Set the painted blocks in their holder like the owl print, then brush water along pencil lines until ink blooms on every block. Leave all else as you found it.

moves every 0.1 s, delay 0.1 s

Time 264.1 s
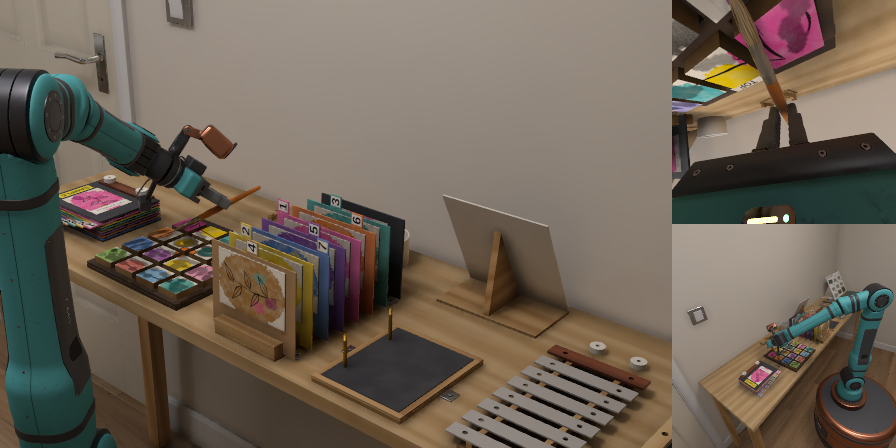C524 R445692706569562538452500588012

R512499508
R512499508500500499500
R512499508
R512499507501500499500
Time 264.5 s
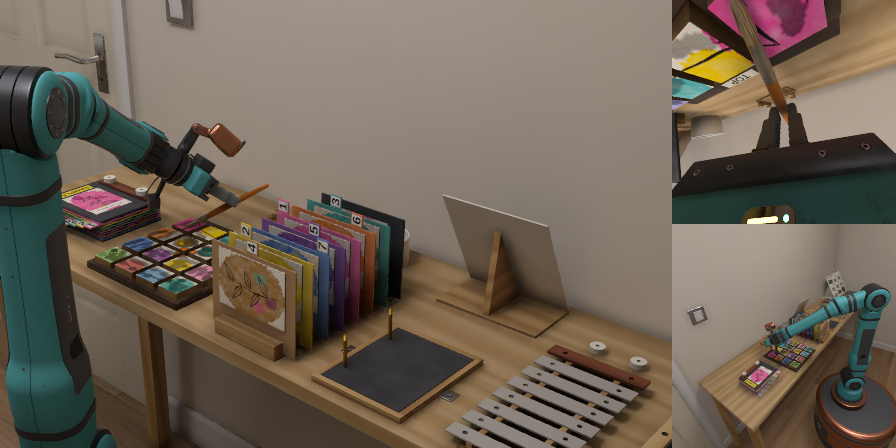C524 R449693709569562537452500588012

R511498508
R510498509
R509498511
R508499511
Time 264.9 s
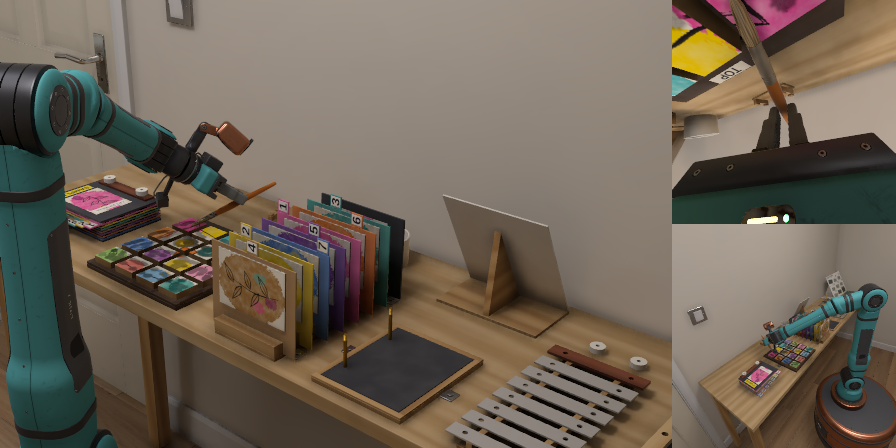C524 R452692712569561538452500588012

R508499512
R507499510501500499500
R506497500
R506496487
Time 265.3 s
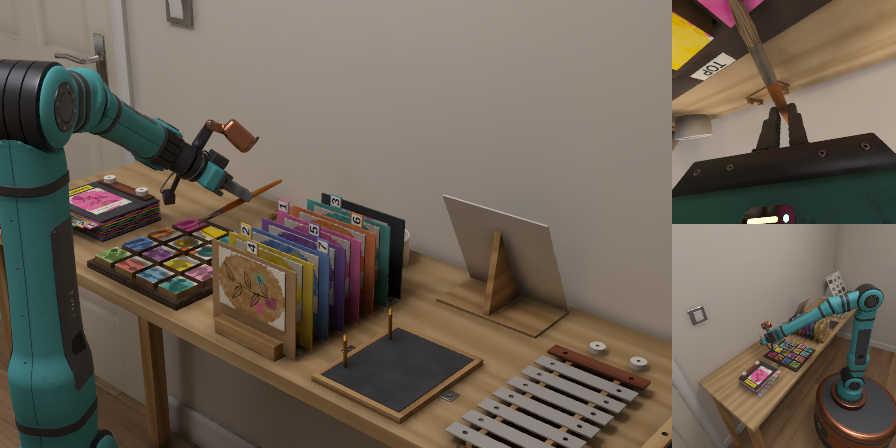C524 R455693715570561538452500588012

R507497476
R507499472
R508501476
R508500481
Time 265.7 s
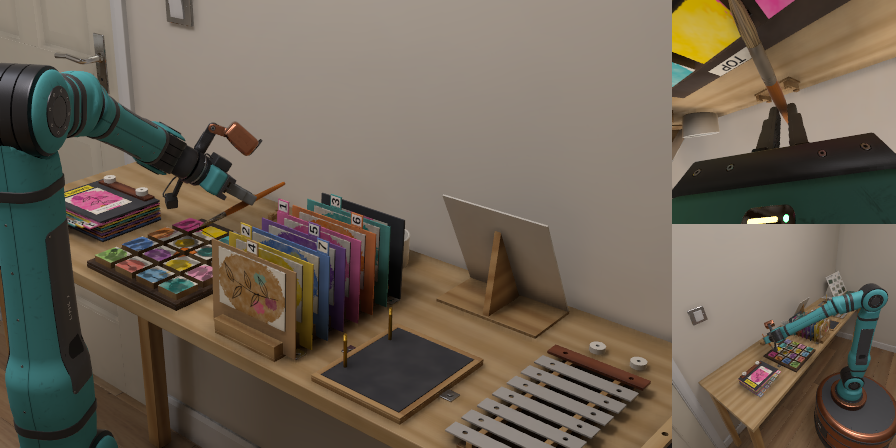C524 R457692709570560539452500588012

R509500485500500499500
R509499487
R510499487
R510499488
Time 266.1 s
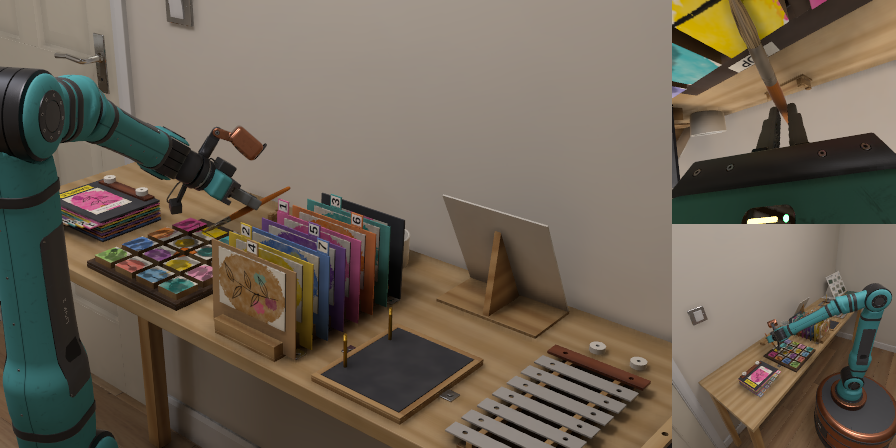C524 R460692704570560539452500588012

R510499487
R509499487
R509499487
R508498488501500499500
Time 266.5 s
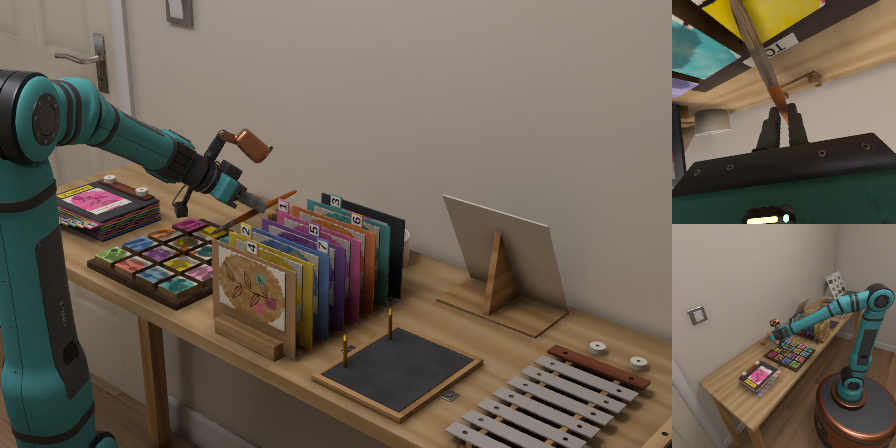C524 R463693700570560539452500588012

R506495491
R503492495
hold
hold
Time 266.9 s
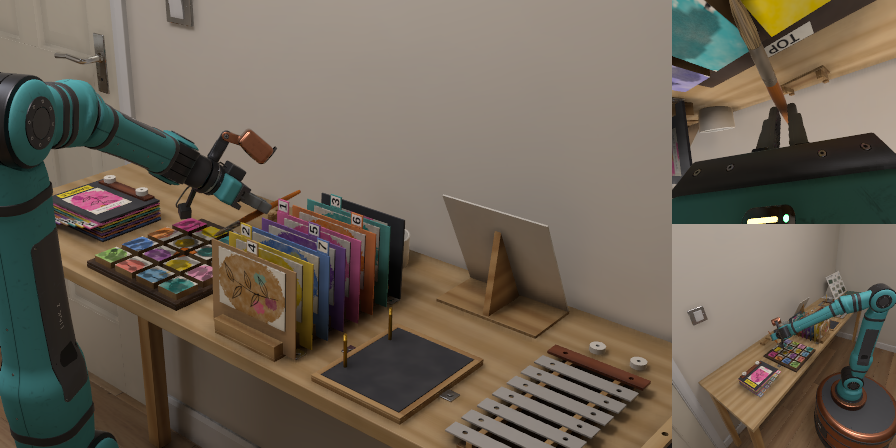C524 R465691698571559539452500588012

hold
hold
R500493501499495501500
R501490504497489502500
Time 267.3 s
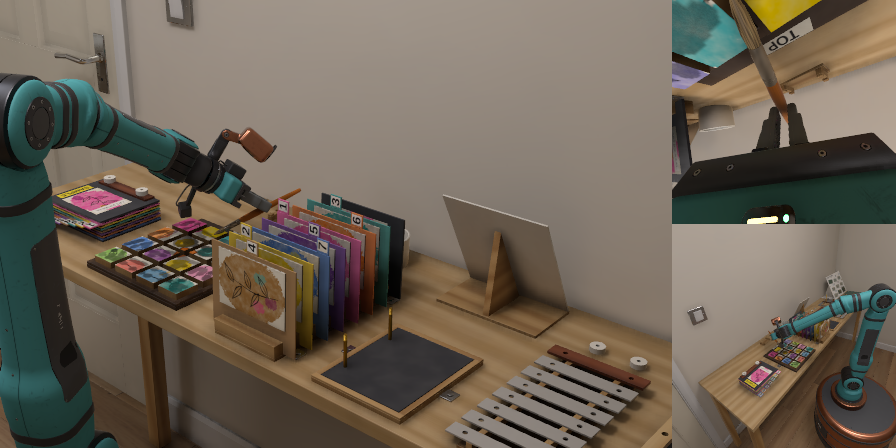C524 R465691698571559539452500588012

R502491508496482502500
R502495511495476503500
R502499512495473503500
R502500511496474502500
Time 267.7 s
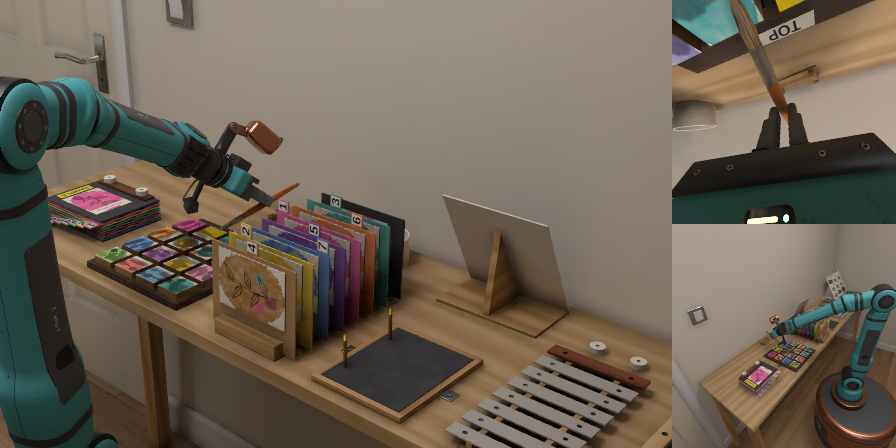C524 R465689701560563549435503576012

R502501509497477501500
R502501508497480500500
R502501507496481500500
R502501507496482500500
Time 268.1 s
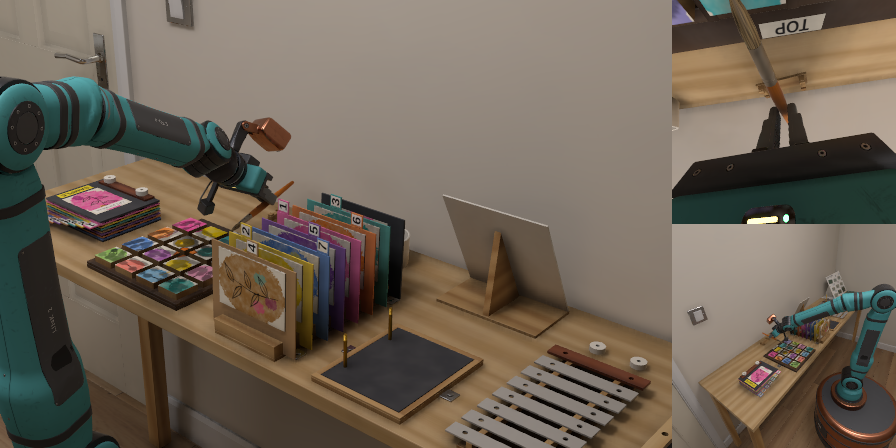C524 R466690704545567559418504557012

R502501507497482499500
R502501507497481499500
R502500507497480499500
R502500507496480499500
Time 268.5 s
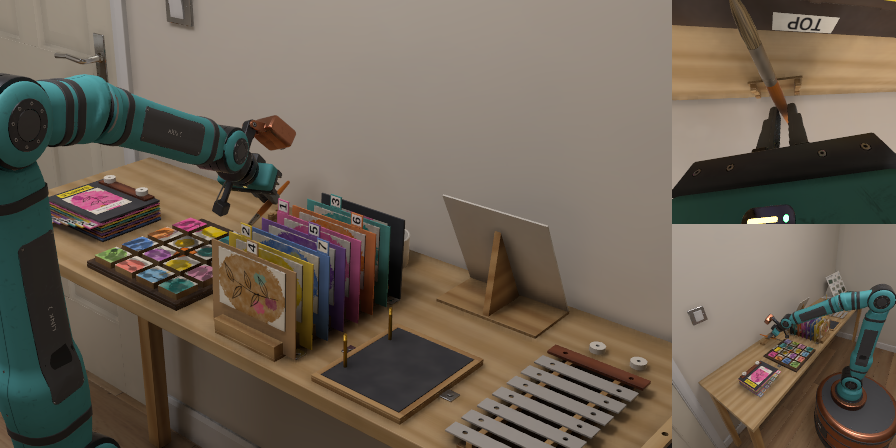C524 R467691706533569564408507539012

R502501507496479499500
R502501508496475498500
R503502510496471497500
R503502511495465496500
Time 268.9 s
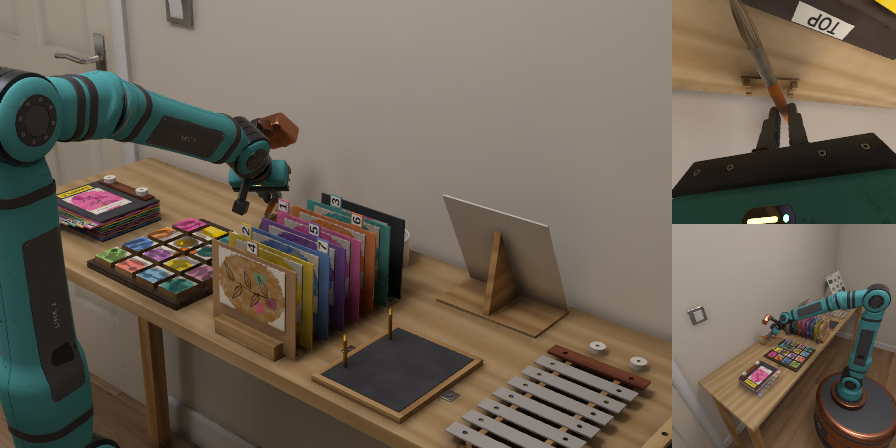C524 R468692709517572567402510515012

R505503513495460495500
R506503514495455494500
R507503514496452493500
R508503513497451492500
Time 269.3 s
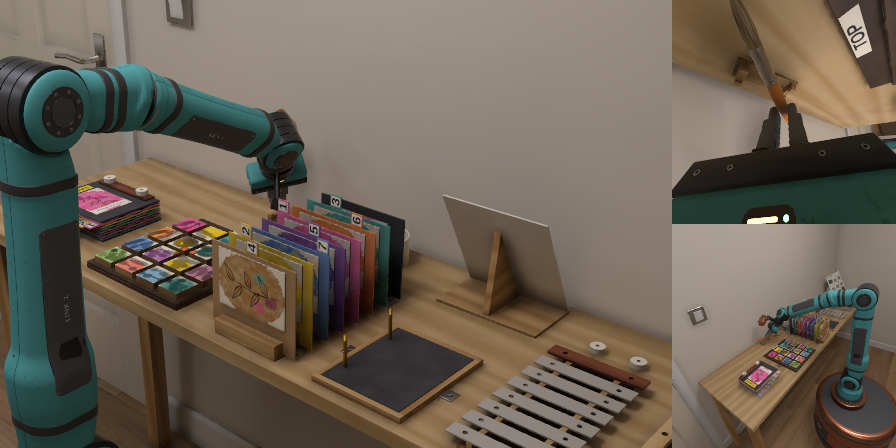C524 R469693713492576564406515470012

R507504511498452491500
R507505509499456491500
R505509506500464493500
R504510504500474495500
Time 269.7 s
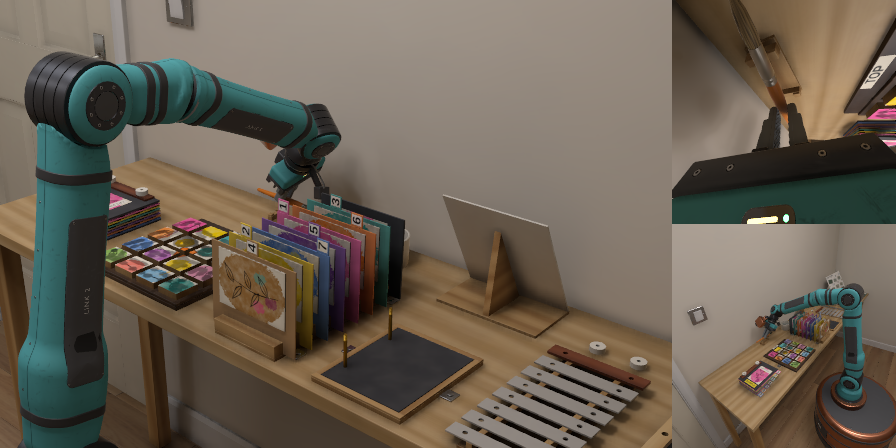C524 R472695717469580552435522427012

R502508502500485497500
hold
hold
hold
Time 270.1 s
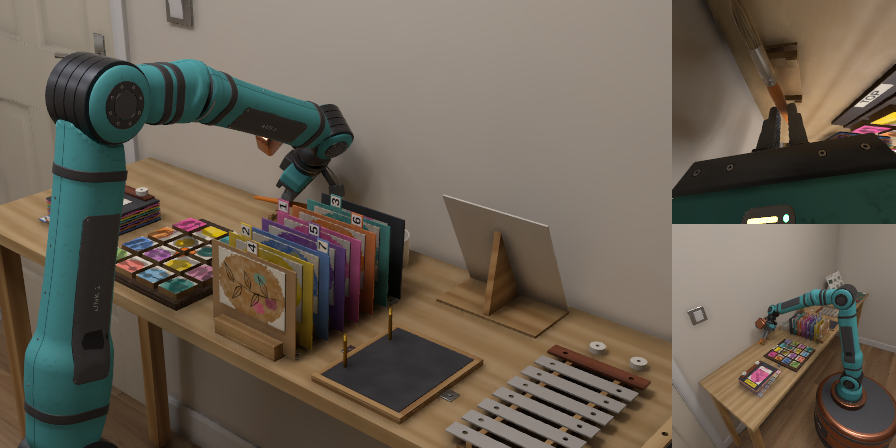C524 R473697718463581546450524417012

hold
R501490497501507501500
R503481493501515503500
R507472487503527505500
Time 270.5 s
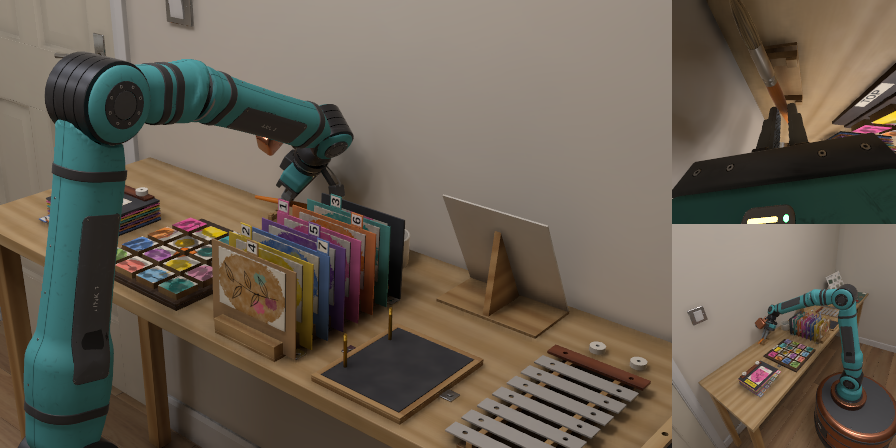C524 R473696718464580547447524419012

R511470481504537506500
R514471477506544507500
R516473474507548507500
R518474472508549507500
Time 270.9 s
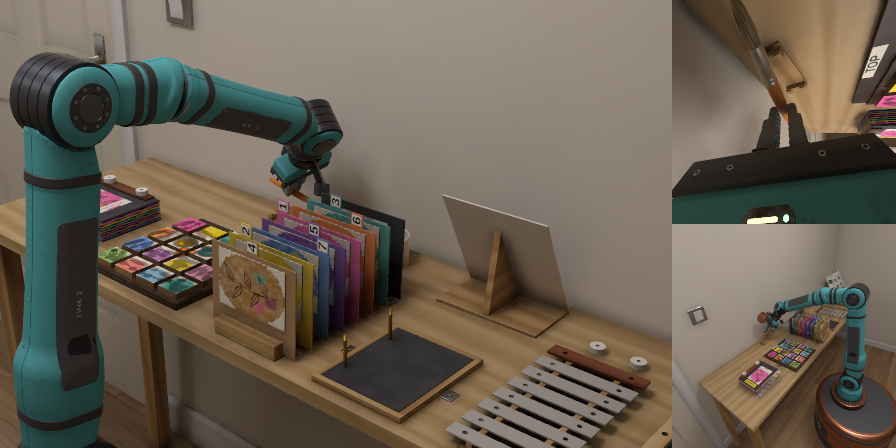C524 R477687712480576562418522447012

R519474469509549506500
R521474467510548505500
R522475466511546503500
R521478469510541501500
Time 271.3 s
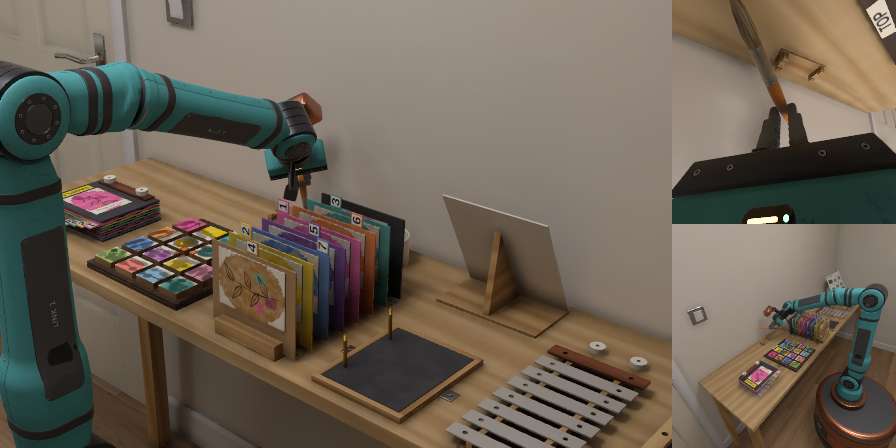C524 R483680702512569571402517499012

R518481473509535500500
R516483477508530499500
R515485480507526499500
R515487483506523499500
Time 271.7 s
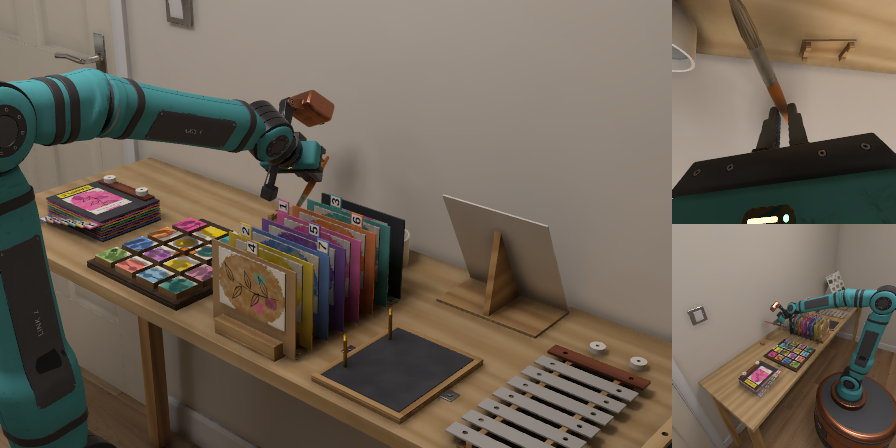C524 R489674694539563568409515539012

R515488485505521498500
R514489486505520498500
R514489486505519498500
R515490486506519498500
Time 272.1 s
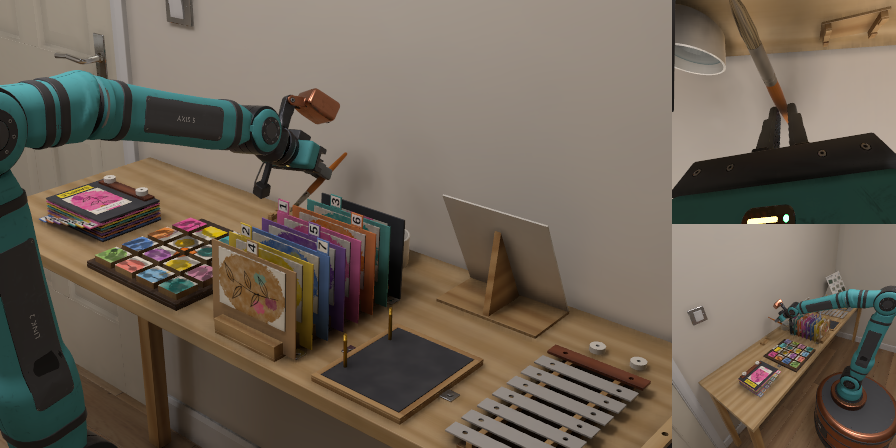C524 R494671689555558560421513560012

R517490486505520497500
R519490486505522497500
R519489487505522496500
R523488485506526495500
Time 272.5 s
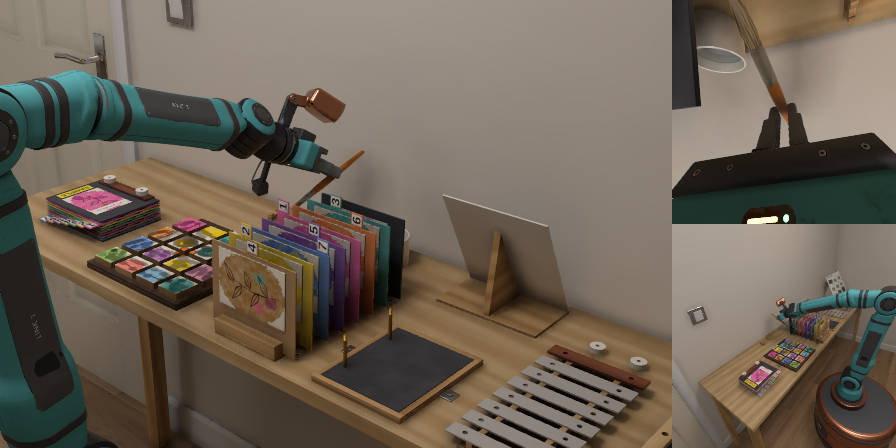C524 R500668684569554549437511577012

R530487482507532493500
R537487479508538491500
R541487477508541488500
R542488476507542486500
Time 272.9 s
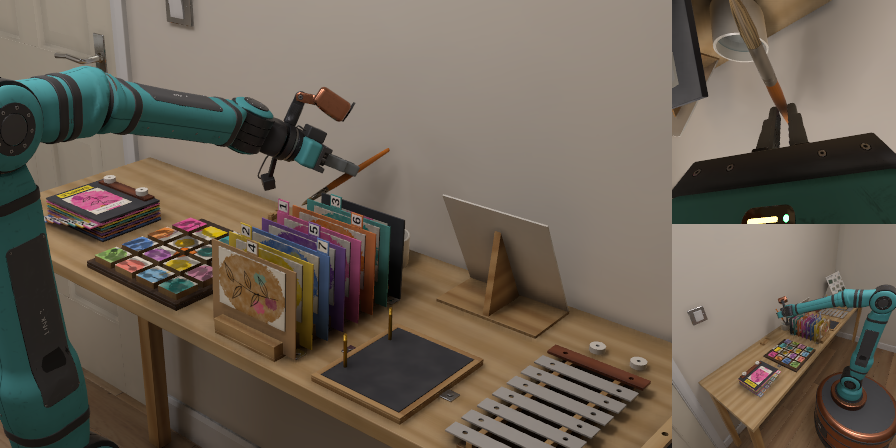C524 R510665679585545525468508594012

R542489474505541484500
R540493473503540482500
R539496471501539481500
R536501472499537481500
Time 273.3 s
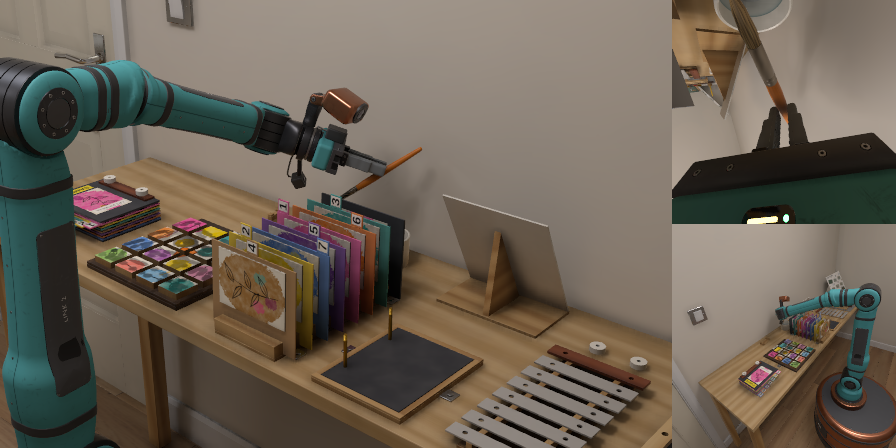C524 R523662671595529487513503599012

R532508473497533483500
R526518477496527486500
R517531483496519490500
R509541489
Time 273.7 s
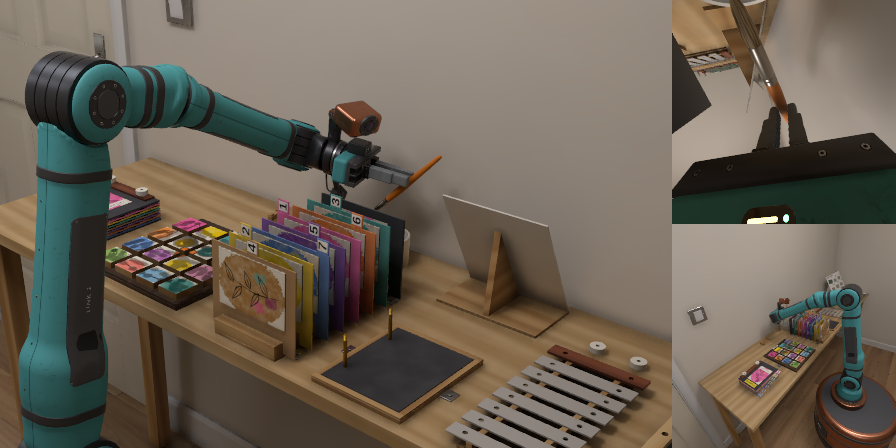C524 R534665663588511454546500589012

R503545494
R500538497
R499524498500501500500
hold
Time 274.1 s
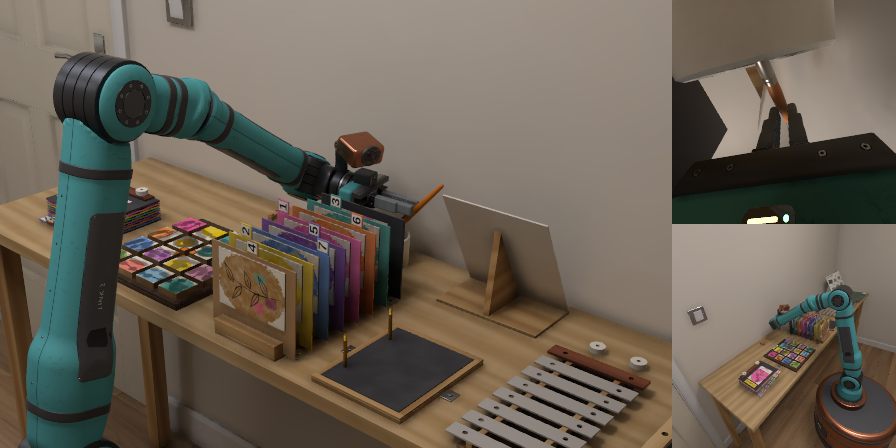C524 R535678661586507449551500586012

R500503499
hold
hold
R499484500
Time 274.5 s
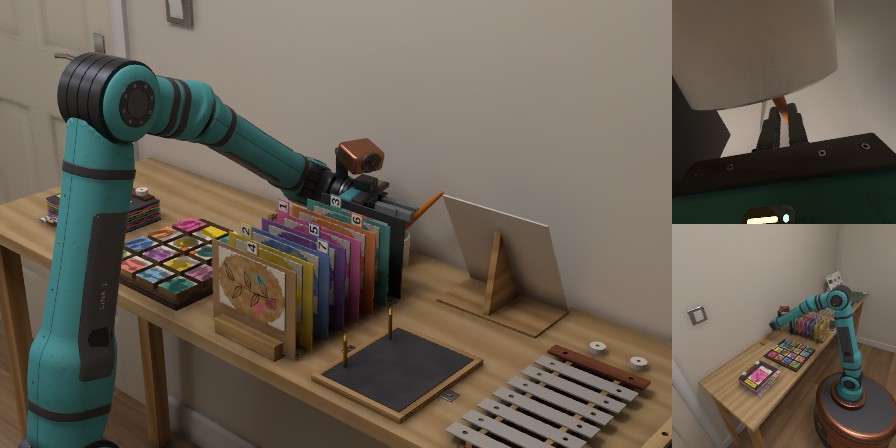C524 R535680661585508448552500585012

R499470500
R497460501
R494461503501499502500
R483472512502497504500
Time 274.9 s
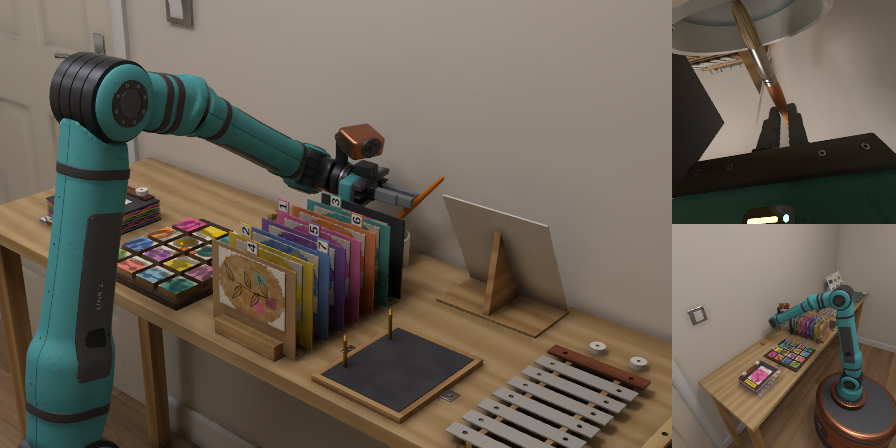C524 R535672661585508448552500585012

R470482522504494507500
R454495531505490510500
R442503537506487512500
R434510537506485513500
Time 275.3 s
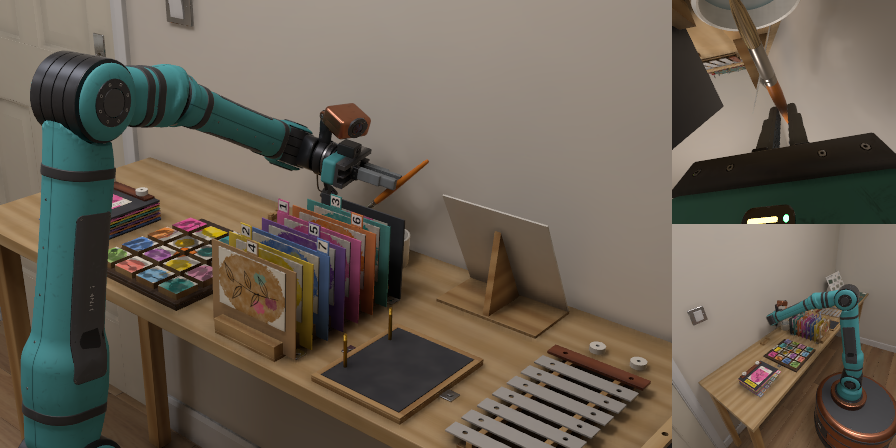C524 R525667669588517455546500589012

R430515535505483514500
R429518532504481513500
R427520530504481513500
R427521529503481513500
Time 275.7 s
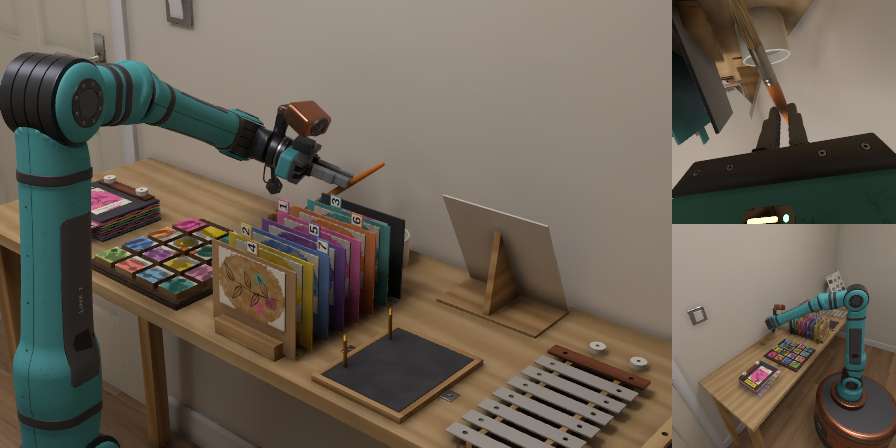C524 R503672680591531473528501596012

R426522529503481514500
R426522529502481514500
R426522529502481514500
R426523529501482513500
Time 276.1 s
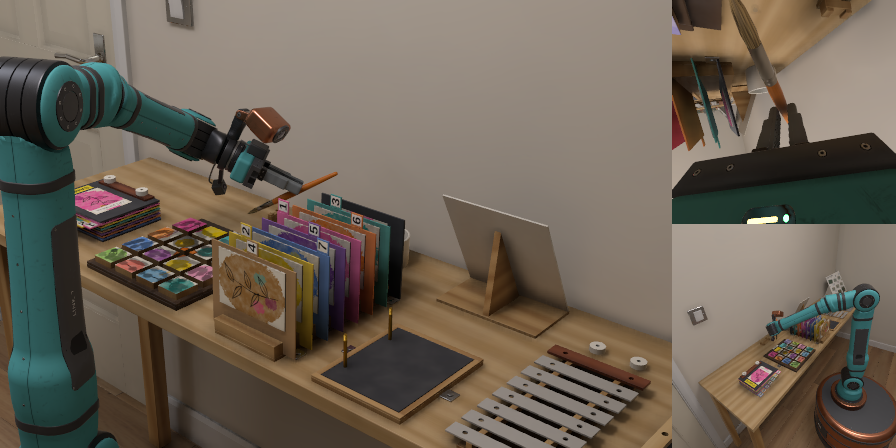C524 R479679690589545493507501600012

R429523527500482512500
R442523522500485510500
R457522515500489508500
R475516508
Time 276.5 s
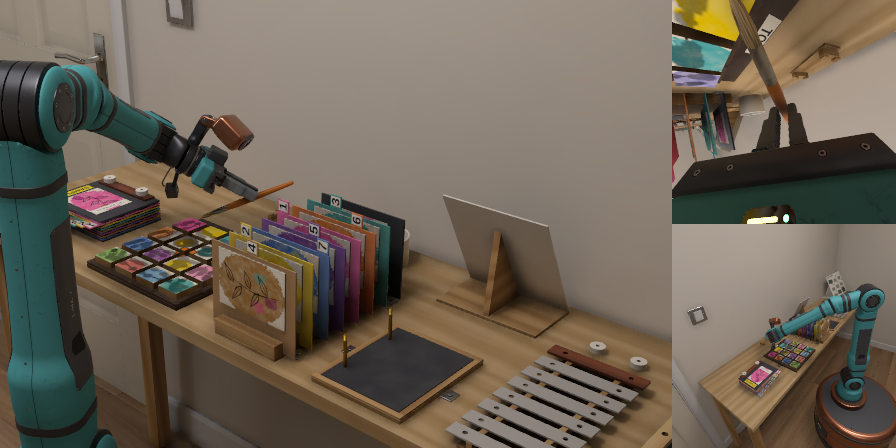C524 R458686699583555509489500599012

hold
R496503501500499501500
R499500499
hold
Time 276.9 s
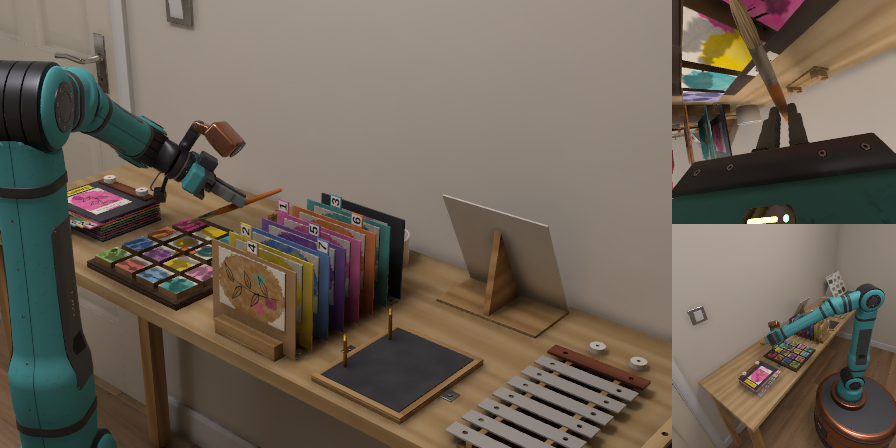C524 R453690700581558512485500599012

hold
hold
R501501500
R502503500
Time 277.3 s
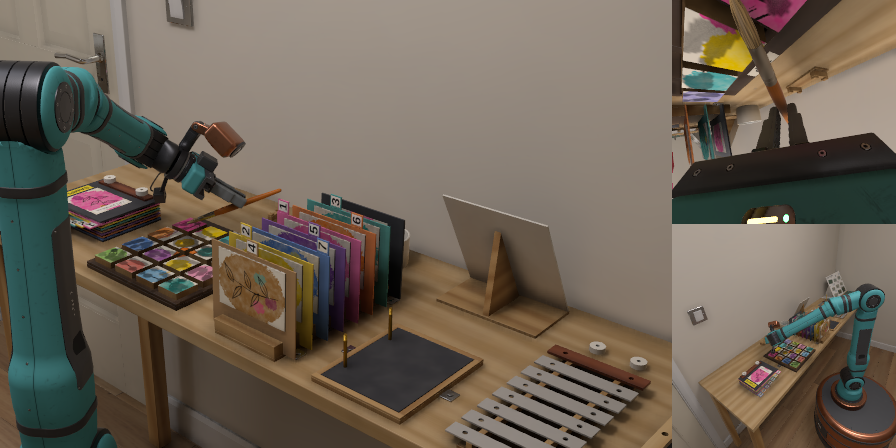C524 R453690700581558512485500599012

R502504500
R502503499
R502502501500499499500
R504501503
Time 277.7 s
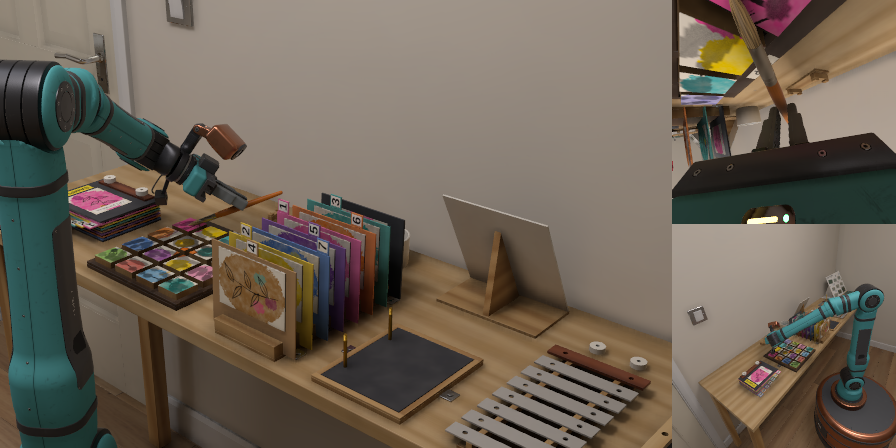C524 R454691700581558512485500599012

R505500504
R505499505
R505498505501500499500
R505498506
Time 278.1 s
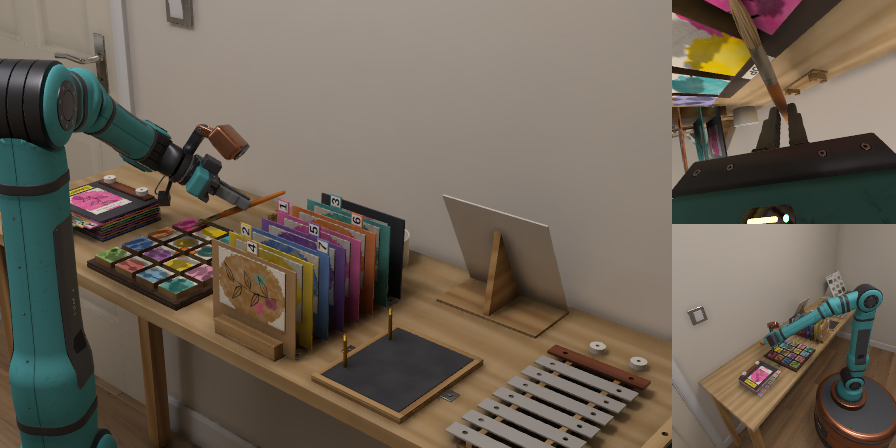C524 R455691702581557513484501599012

R505498506
R505499506
R504499506
R502499505500500499500
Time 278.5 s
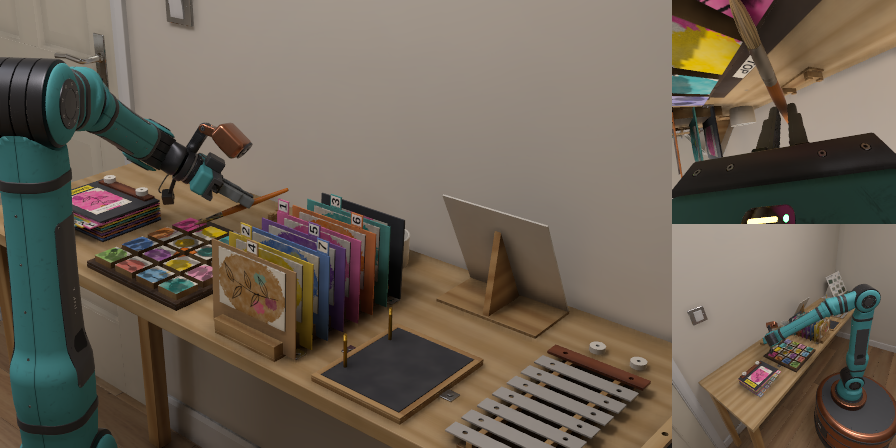C524 R457691704582556513484500599012

R494498502
R484497498
R476498495
R474499494
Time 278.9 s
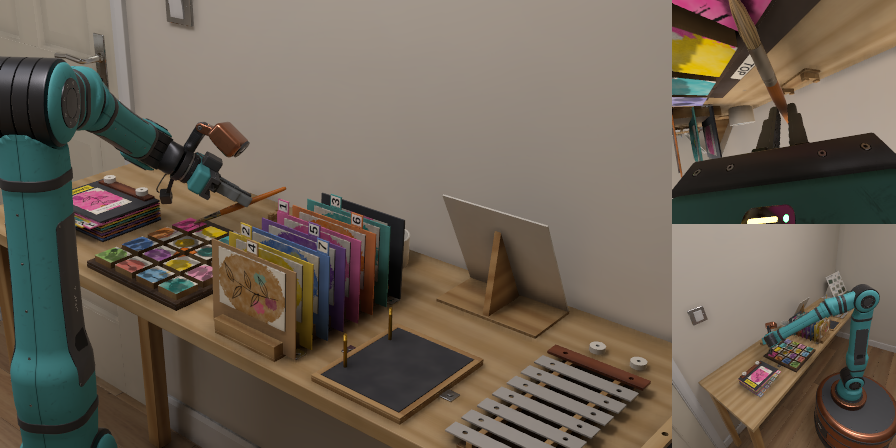C524 R455691705582556513484500599012

R483501495
R495500498
R503500500
R507499501
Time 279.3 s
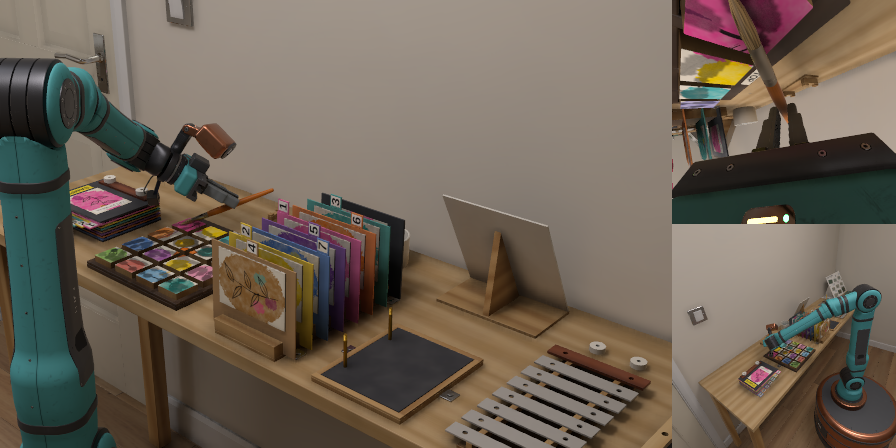C524 R450691704582556513484500599012

R507499501500500499500
R507498502
R506498503
R506499504
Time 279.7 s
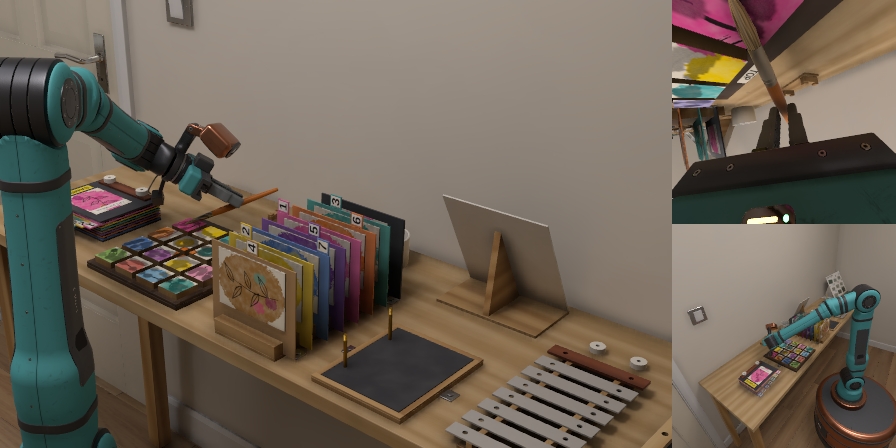C524 R452691705582555513484500599012

R506499504
R505499504
R498497501501500499500
R490496498
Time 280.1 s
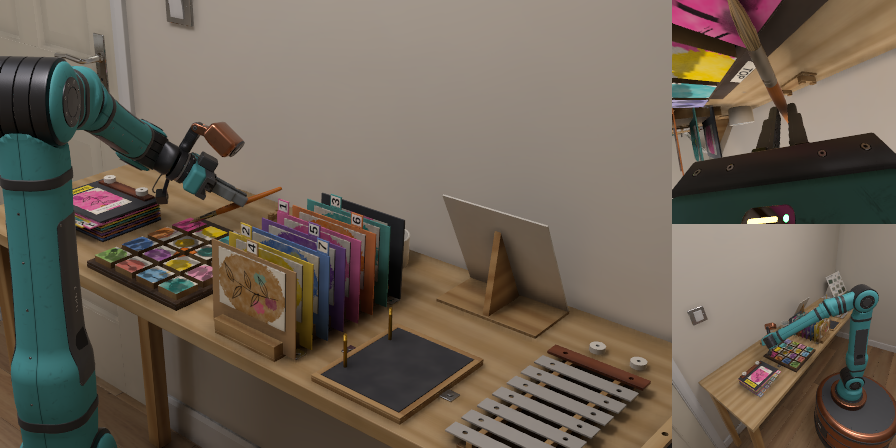C524 R453691707582555513484500599012

R483497495
R481500495
R487501498
R496501501
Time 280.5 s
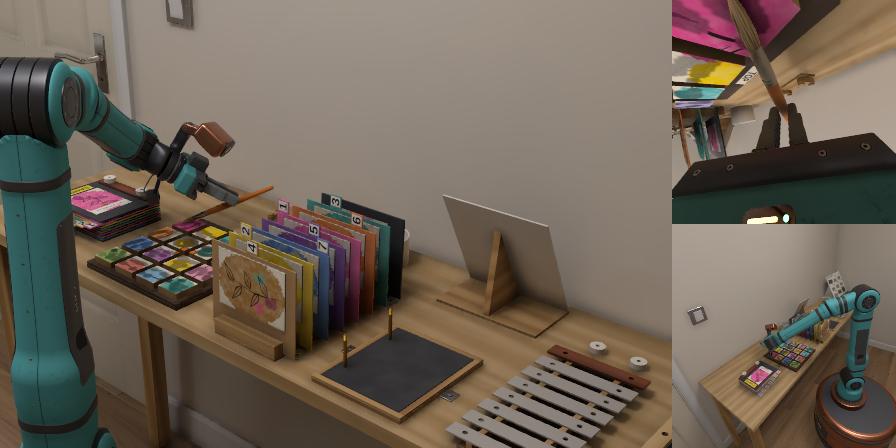C524 R448691706583554513484500599012

R503500504
R506499505
R507499504
R507498503500500499500
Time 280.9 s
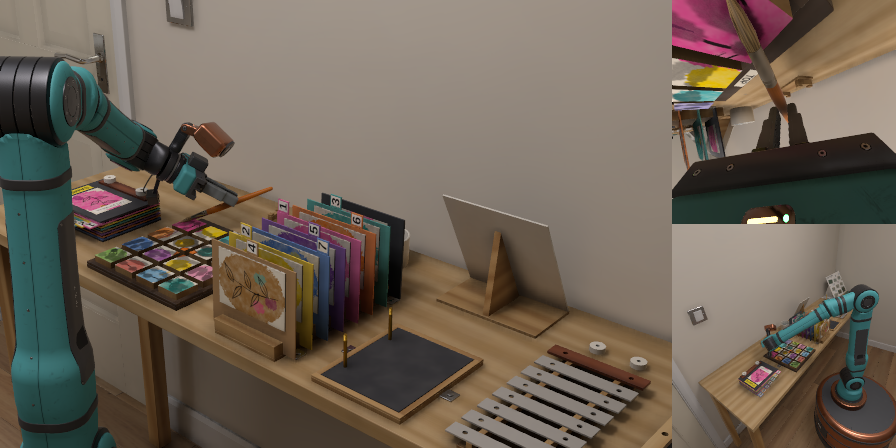C524 R449692707583554513484500599012

R508498501
R508498501
R509498500
R509499500
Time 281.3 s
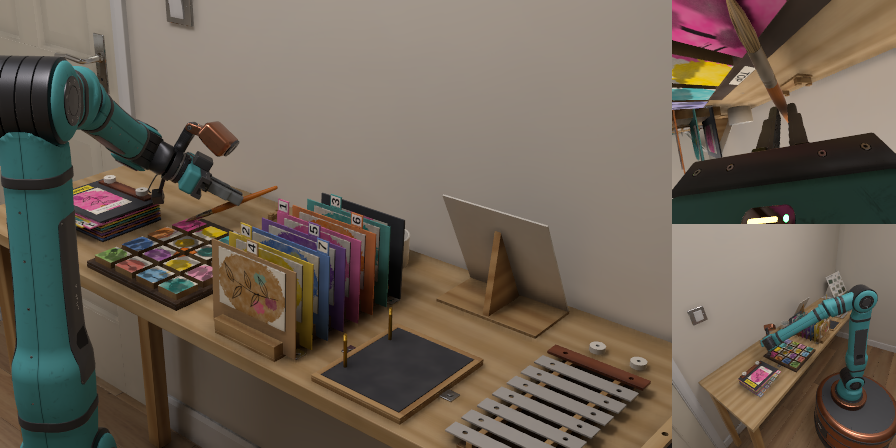C524 R451691708583554513484500599012

R509499500501500499500
R509499500
R509499499
R509498499
